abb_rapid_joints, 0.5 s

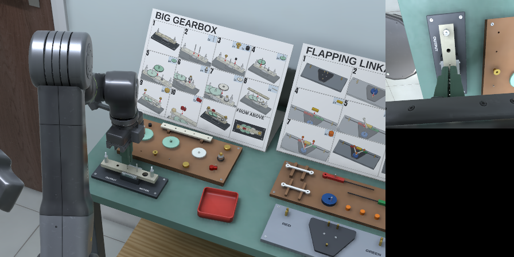R joints -21 32 94 0 54 112, 501 100 75, 0 0 -100, 100 -1 0, 1. Torso joints 380. Base. Camera -545 -489 1195, 71 28 -65, 38 -92 2
MoveAbsJ [-21.0,31.9,94.3,0.0,53.7,111.6], vmax, fine, tool0;
g_MoveTo 1.4;
Set_torso [380.4];
Set_base [0.0,0.0,0.0];

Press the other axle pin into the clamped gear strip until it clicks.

MoveAbsJ [-21.0,32.6,94.6,0.0,52.7,111.6], vmax, fine, tool0;
g_MoveTo 0.4;
Set_base [0.0,-0.1,0.0];
